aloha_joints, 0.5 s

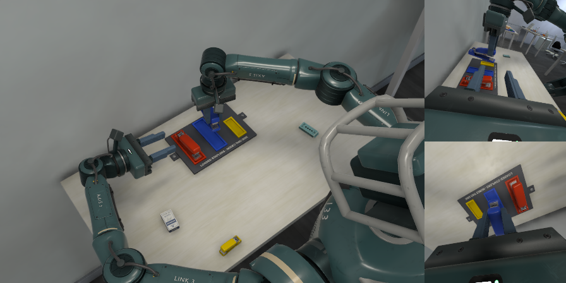R joints 96 -1 -92 46 -84 92 -119, 577 2 133, 0 1 -100, 24 97 1, 26. L joints 78 44 -87 60 -13 75 -96, 566 168 158, -3 -98 -18, -100 3 1, 44. Torso joints 257. Base. Camera -68 467 1124, 47 -34 -81, -59 -81 -1
[1.359, 0.775, -1.516, 1.039, -0.229, 1.310, -1.679, 0.40, 1.678, -0.013, -1.604, 0.805, -1.461, 1.614, -2.080, 0.24, 0.257, 0.000, 0.000, 0.000]

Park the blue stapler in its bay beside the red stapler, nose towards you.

[1.359, 0.775, -1.516, 1.041, -0.229, 1.309, -1.679, 0.40, 1.606, 0.000, -1.635, 0.825, -1.506, 1.547, -2.314, 0.21, 0.257, 0.000, 0.000, 0.000]
